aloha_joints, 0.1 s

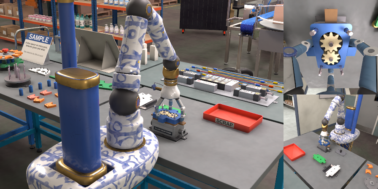R joints -21 17 -18 129 8 35 26, 402 25 96, 0 -1 -100, 87 -49 1, 102, tips 0 -56 147, 50 29 147, -56 32 147. Torso joints 579. Base. Camera -877 -813 784, 73 57 -36, 62 -79 1
[-0.359, 0.291, -0.312, 2.258, 0.143, 0.608, 0.460, 0.72, 0.000, -0.056, 0.147, 0.050, 0.029, 0.147, -0.056, 0.032, 0.147, 0.579, 0.000, 0.000, 0.000]

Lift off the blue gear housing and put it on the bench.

[-0.359, 0.291, -0.312, 2.257, 0.142, 0.608, 0.459, 0.36, 0.000, -0.032, 0.144, 0.017, 0.010, 0.140, -0.022, 0.013, 0.143, 0.579, 0.000, 0.000, 0.000]
